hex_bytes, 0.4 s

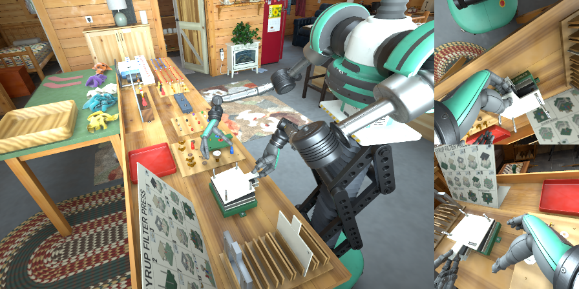R -25 605 806, 47 68 -57, -87 25 -42, 96, tips 15 -12 123, 21 106 124, 4 106 125, -13 107 122, -28 104 102. L 117 636 682, -84 26 -47, -24 -97 -10, 4, tips 15 -37 124, 24 -56 126, 6 -56 125, -11 -43 56, -22 -42 51. Base. Camera 719, -3 58 81, 100 5 0

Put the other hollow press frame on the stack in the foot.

80080080080080080000080080080080080080080080080080080080080080080081881D7E2B6C7F47C1A858018A98077F37507FC80F74A80080481D85B80281284D800800800
